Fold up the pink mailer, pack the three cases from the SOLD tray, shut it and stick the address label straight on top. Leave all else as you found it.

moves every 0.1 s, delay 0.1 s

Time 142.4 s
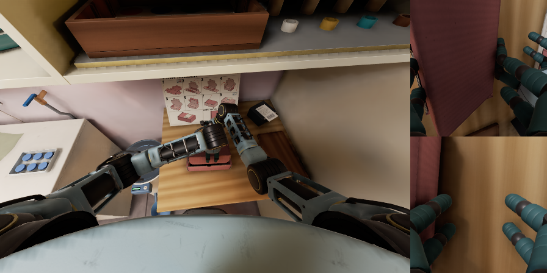C558 R507663351464593504483489598055t519464631i519536631m481536631r481465631e548603275 L509641321498593536496464593087t519535631i519431628m481431628r481534631e438603278 E500558

Rt500498500 L499509503
L500511502
L500512500
L500512499
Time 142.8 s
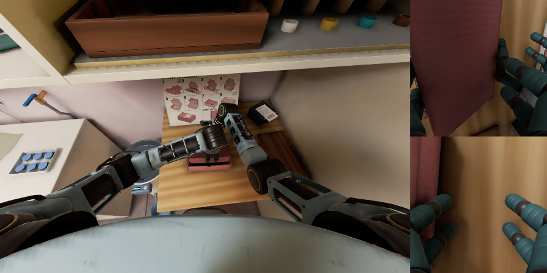C558 R507663351464593505483489598055t519464631i519536631m481536631r481464631e548603275 L509643322498593536496464593088t519535631i519431628m481431628r481534631e438603278 E500558

Rt499498500r500497500
hold
hold
hold
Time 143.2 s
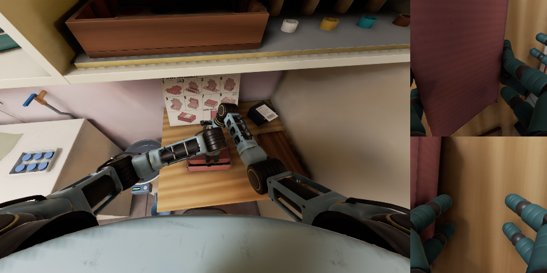C558 R507663351464593505483489598055t518464631i519536631m481536631r481464631e548603275 L509645321498593536496464593088t519535631i519430628m481430628r481534631e438603277 E500558

Rr500497500 L499501502
Rt500498500
L499501502
Rt501498500 L499504501500500500500
L499508500497500500500
Rr500497500 L500511500495500500500
L500512500493500500500
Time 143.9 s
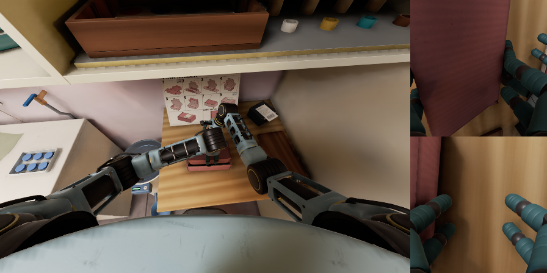C558 R507663351464593505483489598055t518464631i519536631m481536631r481464631e548603275 L509646321498593535496465593088t519535631i519430628m481430628r481534631e438604277 E500558

L500512500491500500500
L500511499488500499500
L500511499486500499500
L500511498484500499500
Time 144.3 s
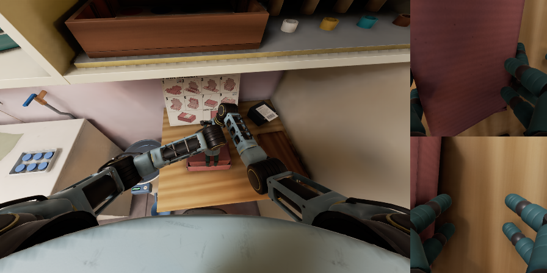C558 R507663351464593505483489598055t519464631i519536631m481536631r481464631e548603275 L509650320498597525496475597088t519535631i519430628m481430628r481534631e439604277 E500558

L500510496485500499500
L500508494486500499500
L500506493486500499500
Rr500498500 L500505493485500499500
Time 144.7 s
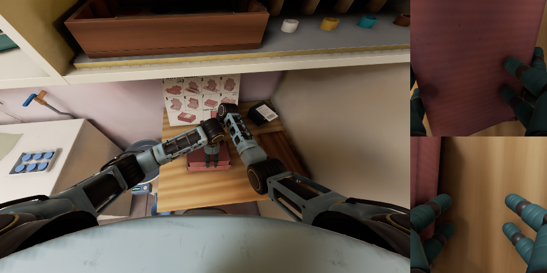C558 R507663351464593504483489598056t519464631i519536631m481536631r481463631e548603275 L509653318499600509496491600085t519535631i519434629m481434629r481534631e442603278 E500558

L500507493482500499500t500498500i500502501r500499500
Rt499499500r500499500 L500508495482500499500t500496500i500502500r500496500
L500506495486500499500t500494500m500502501r500494500
Rr500501500 L500504496491500500500t500492500r500493500
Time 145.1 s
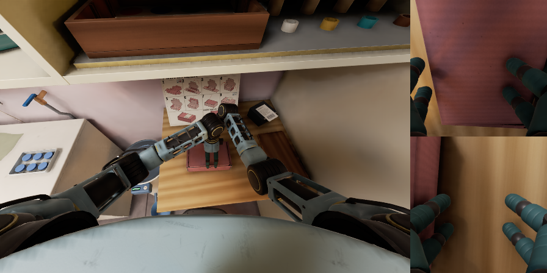C558 R507664350464593504483489598057t519463631i519536631m481536631r481462631e548604274 L509654317500600493496507600084t519536631i519436630m481437630r481536631e445602279 E500558

hold
Rt500501500
Rr500502500 Lt500505500r500498501
hold
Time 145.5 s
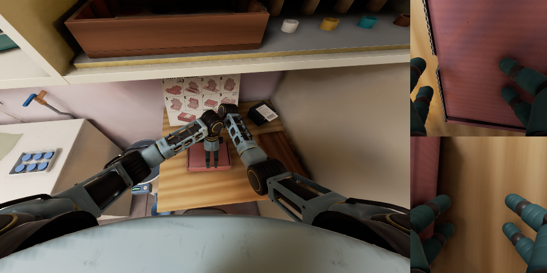C558 R507664350464593505483489598056t518463631i519536631m481536631r481462631e548604274 L509654317501599487495513599075t519528631i519437630m481438631r481535631e446601280 E500558

Lt500505500r500497502
Lt500505500r500496502
Lt500506500r500494502
Rt501500500 L500500499500500500500t500502500
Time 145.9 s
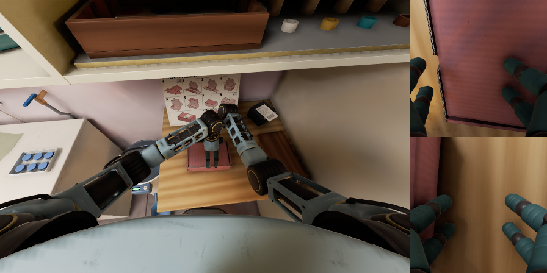C558 R507664350464593505484489598056t518464631i519536631m481536631r481464631e548604275 L509654317501599487495513599081t519534631i519437630m481438631r481536631e446601280 E500558

Lt500499500r500493501
Lr500493500
Lt500498500r500494499
Lr500498498
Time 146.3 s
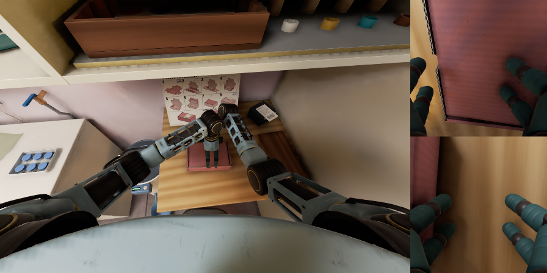C558 R507664350464593505484489598056t519464631i519536631m481536631r481464631e548604274 L509654317501599488495512599082t519536631i519437630m481438631r481532632e446602279 E500558

L500501498r500504498
R500499498 L500503498498500501500t500498500
R499499497 L500505497497501501500r500504500
Lt500497501
